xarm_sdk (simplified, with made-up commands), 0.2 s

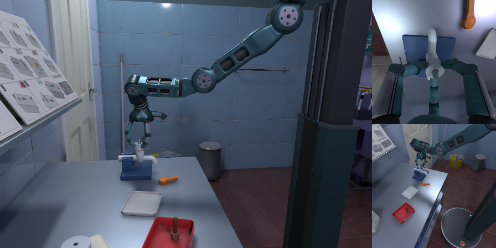R 600 -73 123, 7 16 -99, 35 92 17, 33, tips 0 -23 150, 22 13 151, -22 13 151. Base. Camera 438 945 458, -3 -97 -24, -100 2 1
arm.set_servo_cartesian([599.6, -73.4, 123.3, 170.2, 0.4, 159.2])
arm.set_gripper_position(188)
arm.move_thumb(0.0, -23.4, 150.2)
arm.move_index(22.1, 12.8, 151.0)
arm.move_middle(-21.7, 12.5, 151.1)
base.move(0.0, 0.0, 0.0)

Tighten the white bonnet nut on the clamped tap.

arm.set_servo_cartesian([600.6, -72.0, 125.2, 169.8, 0.2, 130.2])
arm.set_gripper_position(102)
arm.move_thumb(0.0, 1.7, 136.7)
arm.move_index(-12.4, -6.9, 126.4)
arm.move_middle(12.6, -7.1, 126.4)
base.move(0.1, 0.0, 0.0)
